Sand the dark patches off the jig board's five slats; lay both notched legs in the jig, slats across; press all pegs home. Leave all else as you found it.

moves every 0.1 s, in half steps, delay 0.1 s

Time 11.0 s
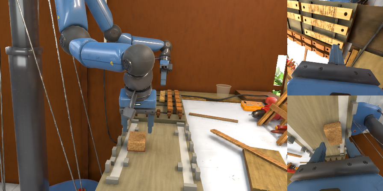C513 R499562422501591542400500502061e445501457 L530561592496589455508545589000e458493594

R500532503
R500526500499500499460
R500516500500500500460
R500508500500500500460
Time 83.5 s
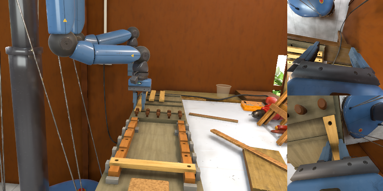C513 R499573513500600500400500509025e430504473 L485551612500600499509501600093e413504578

R500446486500506500500
R501460466500514500500
R502480432500528500500
R504494403500540500500
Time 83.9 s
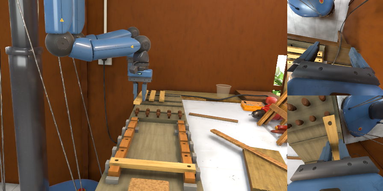C513 R499562507501600500402501517025e428504472 L485551612500600499509501600093e413504578

R506500387499546501500
R508500383499548501500
R506500381499548499500
R506500379497548500500
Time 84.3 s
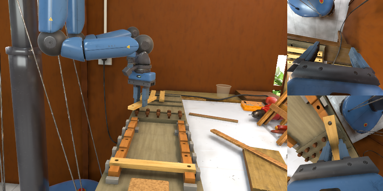C513 R500562483500600501414499550025e422503472 L485551611500600499509501600093e413504578

R506500379497550500500
R506500379497550500500
R506500379497550500500
R508500380499550501500
